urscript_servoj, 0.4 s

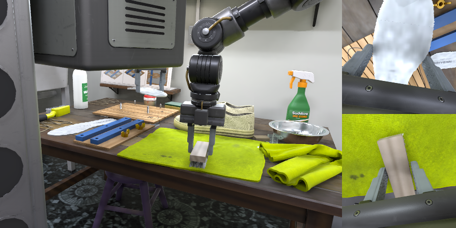R joints 92 2 -123 117 -59 -13 -5, 367 -68 34, 1 0 -100, 44 -90 0, 42. L joints 103 34 -119 97 -68 8 -141, 542 288 133, -1 0 -100, -92 38 1, 88. Torso joints 430. Base. Camera -210 -432 291, 75 61 -24, 64 -77 4
servoj([1.6084, 0.0384, -2.1533, 2.0500, -1.0295, -0.2266, -0.0843]) # right
rq_move(159) # right
servoj([1.7925, 0.5980, -2.0733, 1.6882, -1.1798, 0.1442, -2.4649]) # left
rq_move(51) # left
set_torso([0.430])
set_base([0.000, 0.000, 0.0000])

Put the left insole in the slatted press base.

servoj([1.6380, 0.0442, -2.1331, 2.0791, -1.0419, -0.2056, -0.0590]) # right
rq_move(116) # right
servoj([1.7538, 0.5509, -2.1120, 1.2054, -1.2089, 0.2988, -2.4839]) # left
rq_move(74) # left
set_base([0.000, 0.000, -0.0001])
